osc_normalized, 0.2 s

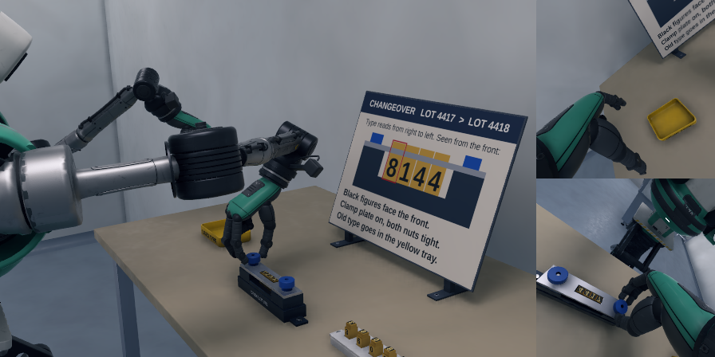R 497 -82 69, 1 0 -100, -100 8 -1, 23, tips 15 27 124, 24 66 126, 5 64 125, -10 42 56, -22 42 51. L 541 252 158, 0 0 -100, -100 0 0, 96, tips 15 12 123, 23 -106 124, 6 -106 125, -10 -40 66, -21 -39 60. Base. Camera 11 -1055 511, 46 85 -27, 87 -48 -4

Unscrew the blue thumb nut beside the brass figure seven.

[0.001, 0.000, 0.001, 0.009, 0.010, -0.708, 0.36, -0.002, -0.019, 0.000, 0.000, 0.017, 0.000, 0.002, 0.027, 0.000, 0.001, 0.001, 0.013, -0.003, -0.004, 0.010, 0.000, 0.000, 0.000, 0.000, 0.000, 0.000, -1.00, 0.000, 0.000, 0.000, 0.000, 0.000, 0.000, 0.000, 0.000, 0.000, 0.000, 0.000, 0.000, 0.000, 0.000, 0.000, 0.000, 0.000, 0.000]
